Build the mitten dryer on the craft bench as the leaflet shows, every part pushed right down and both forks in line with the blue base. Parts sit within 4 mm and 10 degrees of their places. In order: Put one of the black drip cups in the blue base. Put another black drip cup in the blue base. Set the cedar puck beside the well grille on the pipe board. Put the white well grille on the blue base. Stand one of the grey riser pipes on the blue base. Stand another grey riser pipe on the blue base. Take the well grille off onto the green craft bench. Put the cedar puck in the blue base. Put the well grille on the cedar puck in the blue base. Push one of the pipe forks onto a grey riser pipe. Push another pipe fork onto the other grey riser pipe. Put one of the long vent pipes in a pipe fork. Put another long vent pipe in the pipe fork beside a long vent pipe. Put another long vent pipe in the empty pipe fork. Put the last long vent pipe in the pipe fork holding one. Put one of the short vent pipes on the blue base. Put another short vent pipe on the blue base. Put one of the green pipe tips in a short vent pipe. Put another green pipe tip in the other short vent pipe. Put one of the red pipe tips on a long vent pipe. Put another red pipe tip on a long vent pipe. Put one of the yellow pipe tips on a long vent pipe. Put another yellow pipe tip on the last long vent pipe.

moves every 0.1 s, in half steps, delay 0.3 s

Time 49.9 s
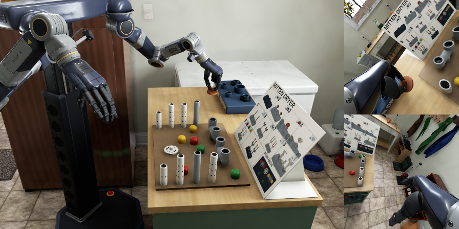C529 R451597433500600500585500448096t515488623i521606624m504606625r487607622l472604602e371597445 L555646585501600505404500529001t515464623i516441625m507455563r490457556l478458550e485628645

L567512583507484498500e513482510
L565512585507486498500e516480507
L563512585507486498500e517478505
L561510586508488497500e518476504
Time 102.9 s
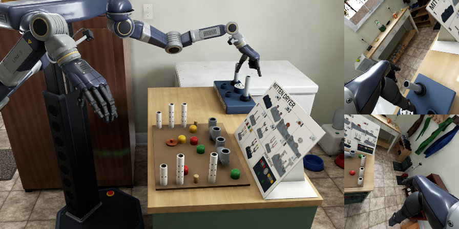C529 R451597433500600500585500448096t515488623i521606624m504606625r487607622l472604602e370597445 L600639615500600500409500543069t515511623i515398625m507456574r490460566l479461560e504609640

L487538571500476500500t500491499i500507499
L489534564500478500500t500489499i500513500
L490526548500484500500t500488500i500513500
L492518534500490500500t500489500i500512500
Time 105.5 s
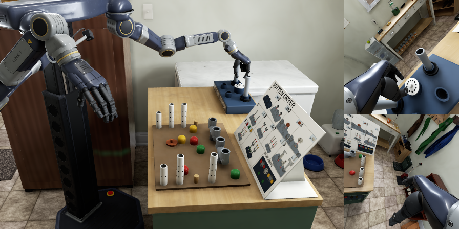C529 R451597433500600500585500448096t515488623i521606624m504606625r487607622l472604602e371597445 L597654640500600499402500519013t515473624i515434625m507456574r490460566l479461560e496615646

L497520500t501490497i501510497l501500497
L497510500t499507502i499493502m500500502r500500502l500500502
Lt499509502i498489502m500500502r500500502l500500502
L497508500t499510503i498489503m500500502r500500502
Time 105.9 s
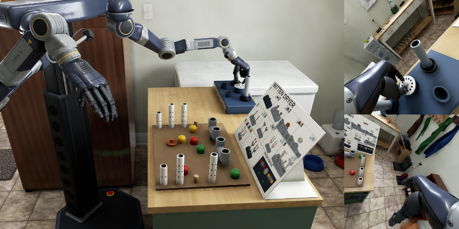C529 R451597433500600500585500448096t515488623i521606624m504606625r487607622l472604602e371597445 L597662640500600499402500519000t516464622i516443623m506456571r490460563l479461557e495618644

Lt500504501i500496501m500500502r500500501l500500501
Lt501500500i500501500
hold
Lt500499500
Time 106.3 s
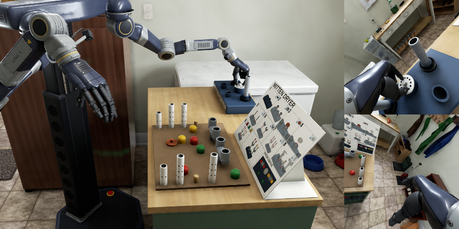C529 R451597433500600500585500448096t515488623i521606624m504606625r487607622l472604602e371597445 L597664640500600499402500519014t515473625i515433626m507456573r490460565l479461559e495618644

L496496502
hold
hold
hold
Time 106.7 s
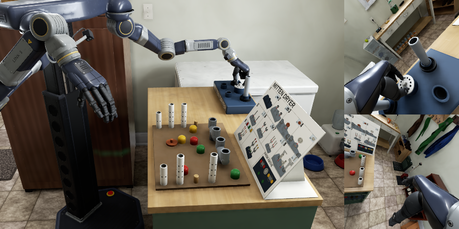C529 R451597433500600500585500448096t515488623i521606624m504606625r487607622l472604602e370597445 L597664640500600499402500519012t515472624i515434626m507457575r490460566l479461560e495618644

L497500500t500494500i501506500
hold
Lt500494500i501506500
Lt500495500i501506500
hold
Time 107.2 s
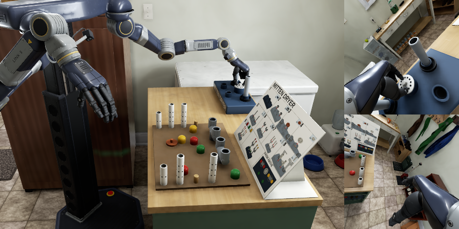C529 R451597433500600500585500448096t515488623i521606624m504606625r487607622l472604602e371597445 L597664640500600499402500519008t515470625i515437626m507457575r490460566l479461560e495618644

Lt501493498i501507498m500500499l500500499
Lt501487495i502513494m500500497r500500497l500500497
Lt502482493i503517492l501500497
Lm500500497r500500497
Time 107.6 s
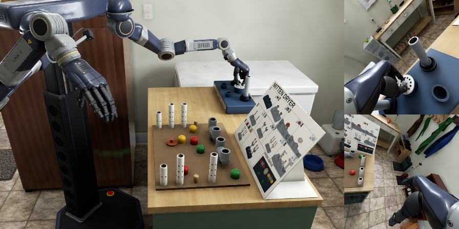C529 R451597433500600500585500448096t515488623i521606624m504606625r487607622l472604602e371597445 L597664640500600499402500519003t515466625i516441627m507457575r490460566l479461560e495618644

Li502517494m500500497r500500497l501499498
L497494500m500500497l501499498
L497486500i502518493m500500497r500500497l500500498
L499480501m500500497r500500497l500500498
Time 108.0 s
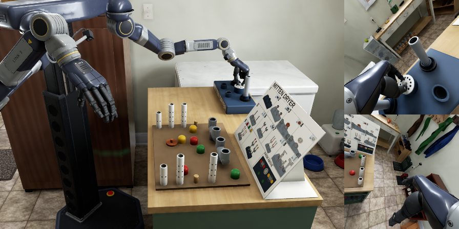C529 R451597433500600500585500448096t515488623i521606624m504606625r487607622l472604602e371597445 L597664640500600499402500519000t515464624i517442625m507456571r490460563l479461557e495618644

L499476501
L497480500m500500497r500499498l500499498
hold
Lm500500497r500499498l500499498
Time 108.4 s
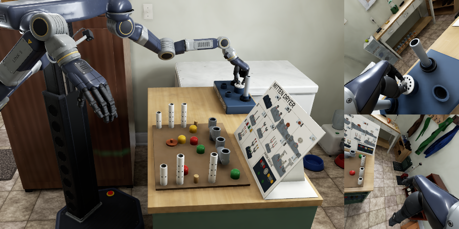C529 R451597433500600500585500448096t515488623i521606624m504606625r487607622l472604602e371597445 L597661640500600500402500519000t515465624i516442626m507456567r490460559l479460554e495618645

hold
hold
Lm500499499r499498499l500499499
hold
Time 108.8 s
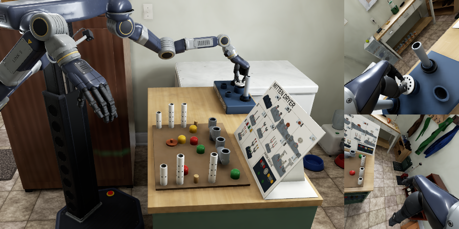C529 R451597433500600500585500448096t515488623i521606624m504606625r487607622l472604602e371597445 L597659640500600499402500519001t515465624i516442626m507456563r490458556l478458551e495617645

L500498500
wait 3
L493476496e497492511
L484454488
L464452465
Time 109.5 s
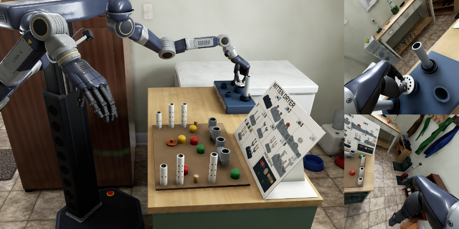C529 R451597433500600500585500448096t515488623i521606624m504606625r487607622l472604602e371597445 L597659640500600499402500519001t515465624i516442626m507455563r490457556l478458550e495617645

L445466439500502500500
L439490422500504500500
L440514415500504500500
L450530411500504500500e474540484
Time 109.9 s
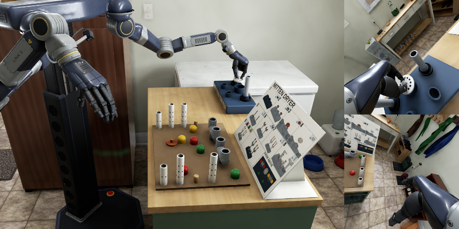C529 R451597434500600500585500448096t515488623i521606624m504606625r487607622l472604602e371597445 L591651632500600500402500519001t515465624i516442625m507455563r490457556l478458550e491620648

L460536409499504501500e484532479
L470538404499506501500e495526470
L478538401499506501500
L489536401500504500500
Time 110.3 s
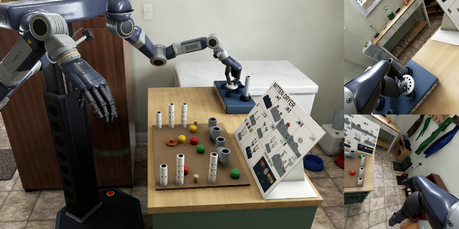C529 R451597433500600500585500448096t515488623i521606624m504606625r487607622l472604602e371597445 L580656613500600500402501522001t515465624i516442625m507455563r490457556l478458550e484629645

L498538404500504500500
L505544411500504500500
L510550421
L509548442500502500500
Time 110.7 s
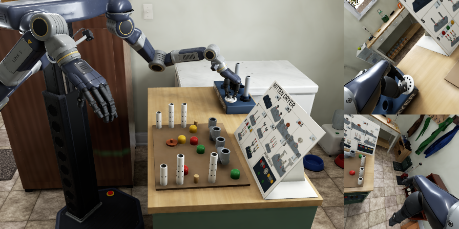C529 R451597433500600500585500448096t515488623i521606624m504606625r487607622l472604602e371597445 L577664594500600500403500525001t515465624i516442625m507455563r490457556l478458550e485633639

L505544466e511500483
L503532486
L501522496
L499514499
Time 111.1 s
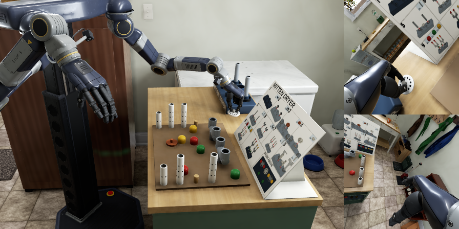C529 R451597433500600500585500448096t515488623i521606624m504606625r487607622l472604602e371597445 L579676578499600500404499527001t515465624i516442625m507455563r490457556l478458550e490634629

L499508501
L499510501
L499514501
L499512501
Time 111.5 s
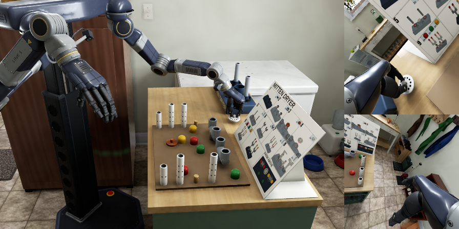C529 R451597433500600500585500448096t515488623i521606624m504606625r487607622l472604602e371597445 L579679577500600500404500527001t515465624i516442625m507455563r490457556l478458550e490634629

L499508501
L499504501
L499502501
hold
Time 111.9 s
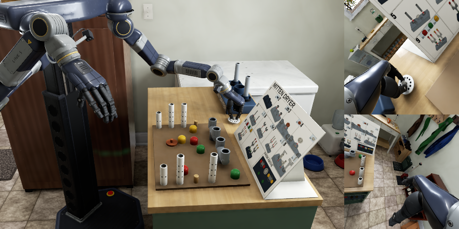C529 R451597433500600500585500448096t515488623i521606624m504606625r487607622l472604602e371597445 L580682577500600500404500527001t515465624i516442625m507455563r490457556l478458550e489635628

hold
Lt501487496i502514495
Lt501496499i501505499
Lt500501500i500499500
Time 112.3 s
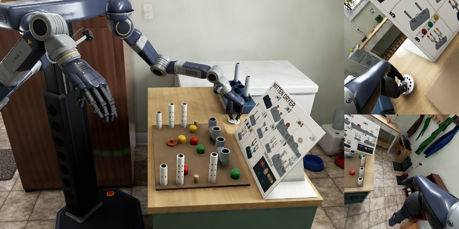C529 R451597433500600500585500448096t515488623i521606624m504606625r487607622l472604602e371597445 L580683577500600500404500527001t515465624i516442625m507455563r490457556l478458550e489635628

Lt500502500i500498500
Lt500503500i499497500
Lt500504500i499496500
Lt500507500i499493500m500502503r500500503l500502504
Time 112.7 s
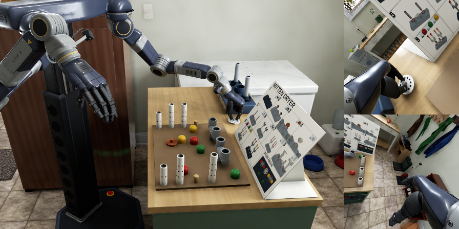C529 R451597433500600500585500448096t515488623i521606624m504606625r487607622l472604602e371597445 L580683577500600500404500527004t515467625i516441626m507455563r490457556l478458550e489635628

Lt500505500m500501507r500501504l500501503
Lm500501505r500502507l501502506
Lm499500503r500501504l501501502
Lm499500502r500499504l500500502
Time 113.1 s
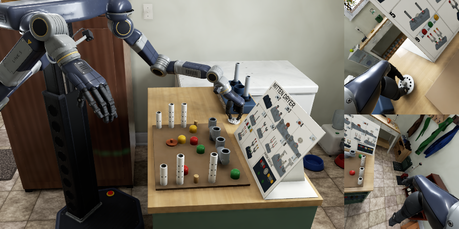C529 R451597433500600500585500448096t515488623i521606624m504606625r487607622l472604602e371597445 L580683577500600500404500527012t515472625i515435626m507456565r490458558l478459552e489635628

Lr500500502l500500502
Lm500500502r500500502
L499496501m500500502
Lm500500502r500501501l501500502
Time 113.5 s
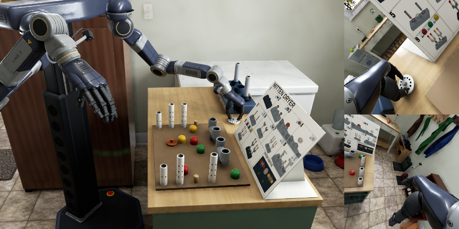C529 R451597433500600500585500448096t515488623i521606624m504606625r487607622l472604602e371597445 L580683577500600500404500527014t515474624i515432626m506457570r490459564l478460557e489635628

L499496501m500500502r500501501
Lm500500502
Lm500500502r500500501
Lm500499502
L496494502
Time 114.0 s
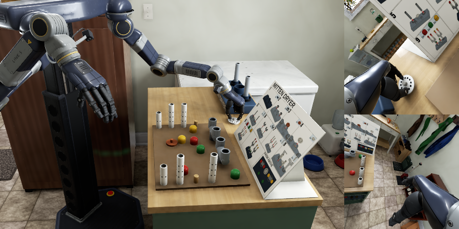C529 R451597433500600500585500448096t515488623i521606624m504606625r487607622l472604602e371597445 L580682577500600500404500527014t515474624i515432626m506457573r490460566l479460559e489635628

L496474502
L493450499
L477428486500502500500
L457420473500504500500e503492508
L435434458500508500500e496500507
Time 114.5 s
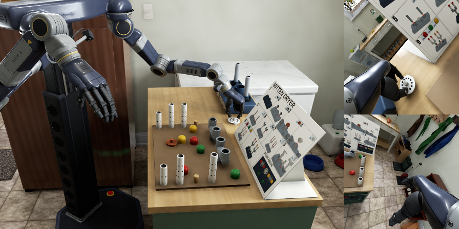C529 R451597433500600500585500448096t515488623i521606624m504606625r487607622l472604602e371597445 L579678577500600500404500527015t515474624i515432626m506457574r490460566l479460559e489635628

L420454448500512500500e487510499
L411472443500514500500e483518492
L410482438499514501500e483518489
L410488438500516503500
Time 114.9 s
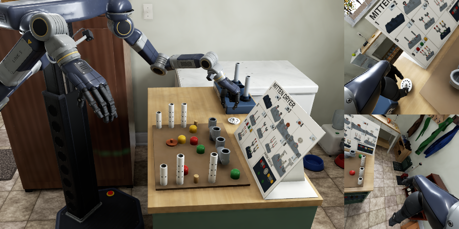C529 R451597433500600500585500448096t515488623i521606624m504606625r487607622l472604602e370597445 L566663568501600500405501533015t515474624i515432626m506457574r490460566l479460559e488635630

L408488440501518501500
L408488440500518500500
L408488440499520501500e494510483
L408490440499520501500e501506482
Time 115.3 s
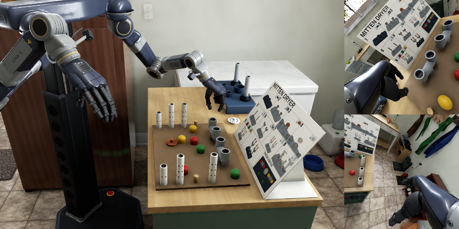C529 R451597433500600500585500448096t515488623i521606624m504606625r487607622l472604602e371597445 L546659555500600500410500544015t515474624i515432626m506457574r490460566l479460559e483639627

L410490441500518500500e504504476
L410492441501516501500
L411496443501514501500
L412512444499512501500
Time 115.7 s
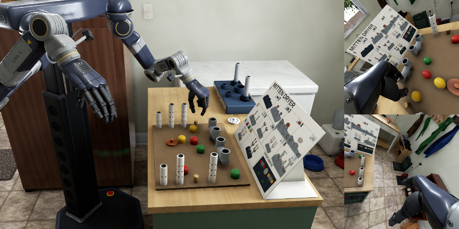C529 R451597433500600500585500448096t515488623i521606624m504606625r487607622l472604602e371597445 L526657541501600500417501556015t515474624i515432626m506457574r490460566l479460559e482642623

L421528449499510501500e487512473
L444540466500508500500e483512486
L468544481e477514498
L484538493
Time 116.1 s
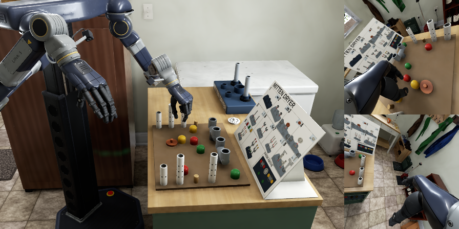C529 R451597433500600500585500448096t515488623i521606624m504606625r487607622l472604602e371597445 L508660529500600500423500563015t515474624i515432626m506457574r490460566l479460559e481644616

L494526500
L499516501
L500510503
hold
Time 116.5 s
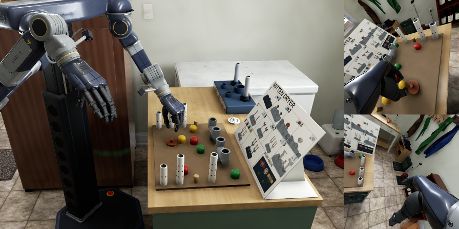C529 R451597433500600500585500448096t515488623i521606624m504606625r487607622l472604602e371597445 L503667526500600500424500565015t515474624i515432626m506457574r490460566l479460559e477646615

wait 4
L499500504
hold
hold
L500498503
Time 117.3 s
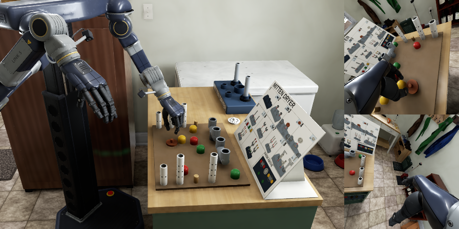C529 R451597433500600500585500448096t515488623i521606624m504606625r487607622l472604602e371597445 L503669526500600500424500565015t515474624i515432626m506457574r490460566l479460559e475647616

hold
L500502503t500499500i500503500
L500518503t500498500
L499532501
L499540501
L500538503
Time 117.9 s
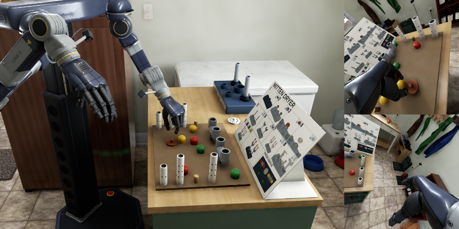C529 R451597433500600500585500448096t515488623i521606624m504606625r487607622l472604602e371597445 L504670526500600500424500565014t515473624i515433626m506457574r490460566l479460559e474647617

L497532503e487504507
L497522503
L500510503
L500502503
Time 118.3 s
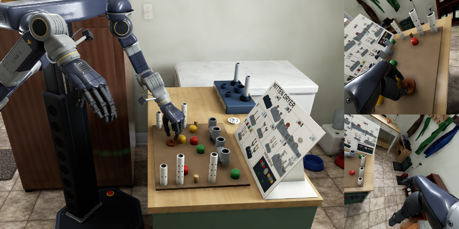C529 R451597433500600500585500448096t515488623i521606624m504606625r487607622l472604602e371597445 L503678526500600500424500565011t515472624i515435626m506457574r490460566l479460559e470649618

hold
hold
L499500501t500495500i501507500
L499502501
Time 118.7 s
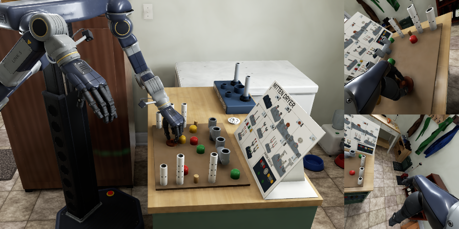C529 R451597433500600500585500448096t515488623i521606624m504606625r487607622l472604602e371597445 L503680526500600500424500565011t515472624i515435626m506457574r490460566l479460559e469649618

Lt500495500i501508500
Lt500495500i501507500
Lt500497499i500505498
Lt501490497i502512495m500500498r500500498l500500499
Lt502483494i503517492m500500497r500500497l500500497
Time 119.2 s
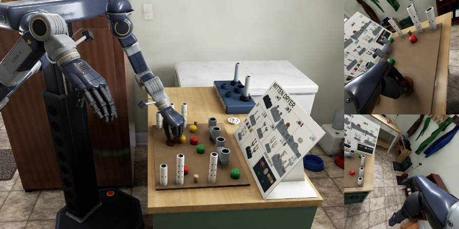C529 R451597433500600500585500448096t515488623i521606624m504606625r487607622l472604602e371597445 L503681526500600500424500565004t515467625i516441627m506456574r490460566l479460559e469649618

Lt502480493i503518492m500500497
L499496504i503518493m500500497r500500497l501500497
L499484504m500500497r500500497
L500472503m500500497l501499498
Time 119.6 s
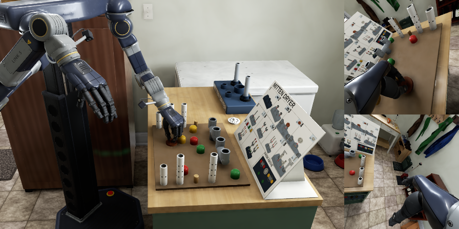C529 R451597433500600500585500448096t515488623i521606624m504606625r487607622l472604602e371597445 L503681526500600500424500565002t515467624i516443625m506456572r490460564l479460557e469649618

L500478503i503519492m500500497r500500497l500500498
hold
Lm500500497r500499497l500500498
hold
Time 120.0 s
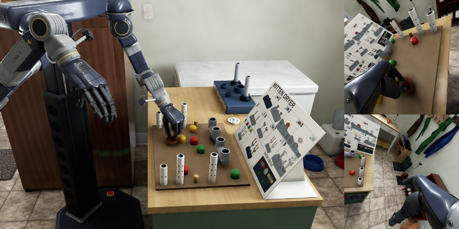C529 R451597433500600500585500448096t515488623i521606624m504606625r487607622l472604602e371597445 L503677526500600500424500565002t515466624i516443626m506456568r490460560l479460554e471648618

hold
L499474501m500500497r500499498l500499498
L499448501
L499422501e549480483
L500406506m500499499r499498499l500499500e563470480
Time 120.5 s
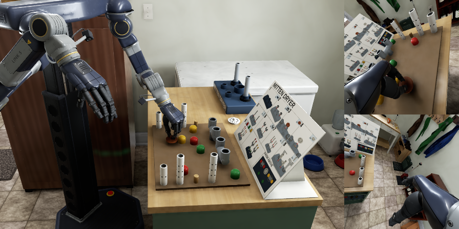C529 R451597433500600500585500448096t515488623i521606624m504606625r487607622l472604602e371597445 L503677526500600500424500565002t515466624i516443626m507456565r490459558l479460553e471648618

L510402515e563468480
L520408528500498500500e555468489
L538430550500494500500e533478512
L554456571500492500500e508490535
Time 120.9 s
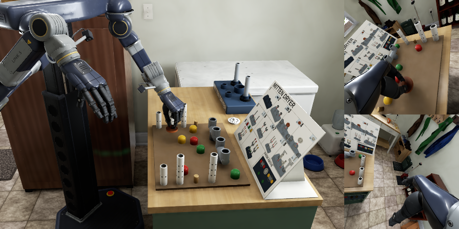C529 R451597433500600500585500448096t515488623i521606624m504606625r487607622l472604602e371597445 L504658526500600500424500565002t515466624i516443626m507455563r490457556l478458551e483643613

L563482582501490501500e487500548
L565498585500488500500e476504549
L565506585501486499500e470506546
L564508583503486500500e471506539
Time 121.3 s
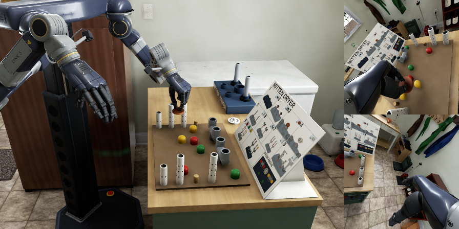C529 R451597433500600500585500448096t515488623i521606624m504606625r487607622l472604602e371597445 L513645538500600500421500561002t515466624i516443626m507455563r489457556l478458551e486640619

L564510581503486500500e475502534
L564510581503484497500e479500530
L565510582503484497500e485498527
L564510583504484498500e491496524
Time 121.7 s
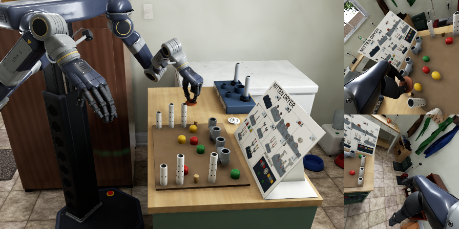C529 R451597433500600500585500448096t515488623i521606624m504606625r487607622l472604602e371597445 L526646554500600501416500554002t515466624i516443626m507455563r489457556l478458551e481641627

L564508583504482498500e495494523
L565508582503482497500e499490521
L565510582504482496500e503488520
L564510581506482497500e507486518
